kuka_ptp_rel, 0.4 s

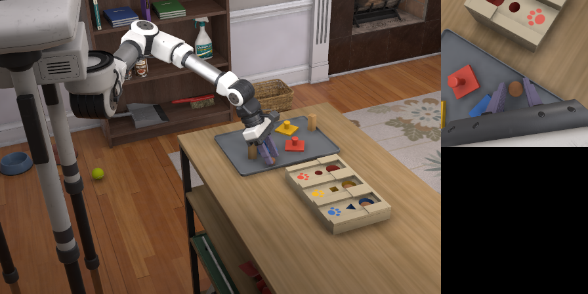R joints -71 96 108 118 100 46 -14, 730 55 27, 36 -25 -90, -57 -82 0, 36. Torso joints 636. Base. Camera 374 -1357 966, 12 84 -53, 99 -16 -4

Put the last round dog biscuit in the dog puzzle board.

PTP_REL {A1 -0.12, A2 0.36, A3 -0.43, A4 0.10, A5 -0.78, A6 0.19, A7 0.56}
GRIP(28.3)
